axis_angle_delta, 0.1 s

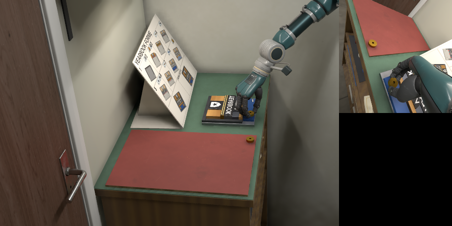R 380 -337 40, 0 -1 -100, 84 55 -1, 18, tips 15 31 124, 24 63 125, 6 63 125, -10 40 57, -21 41 52. Base. Camera 476 1348 1096, 9 -85 -52, -99 -6 -9

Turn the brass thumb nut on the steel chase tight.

position: 0.0 0.1 0.1; rotation: 0.01 0.01 -1.00 11.5; gripper: 0.3; thumb: 0.3 1.2 -0.3; index: -0.1 -0.7 -0.2; middle: 0.0 -0.6 -0.2; ring: -0.1 0.1 -0.1; little: 0.0 0.0 -0.1
base: 0.0 0.0 0.0
